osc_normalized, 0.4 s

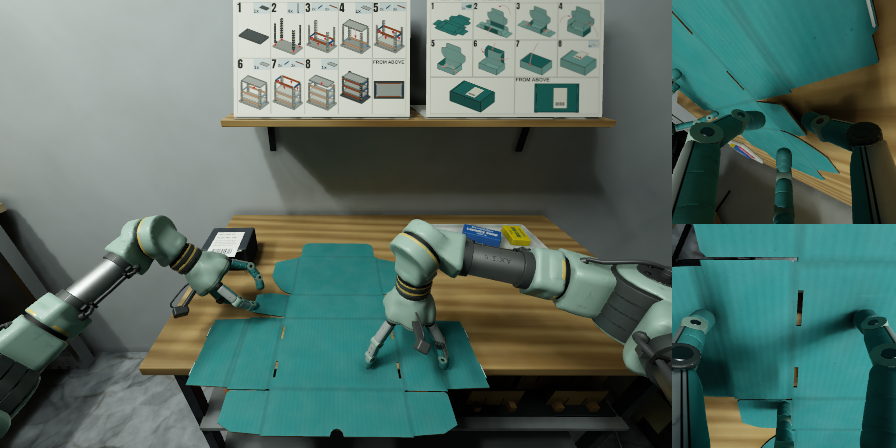R 484 -134 15, 0 0 -100, 51 86 0, 142, tips 0 -82 147, 71 41 146, -71 41 147. L 584 192 42, 10 -66 -75, 9 75 -65, 43, tips 0 29 147, 26 -15 147, -26 -15 147. Base. Head 0 31. Camera 115 1 520, 86 0 -52, 0 -100 0

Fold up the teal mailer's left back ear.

[0.000, 0.000, 0.000, 0.000, 0.000, 0.000, -0.87, 0.000, 0.000, 0.000, 0.000, 0.000, 0.000, -0.006, 0.003, -0.004, -0.003, -0.112, 0.008, -0.008, -0.004, -0.007, 0.38, 0.000, 0.000, 0.000, 0.000, 0.000, 0.000, 0.000, 0.000, 0.000, 0.000, 0.000, 0.000, 0.000, 0.000]
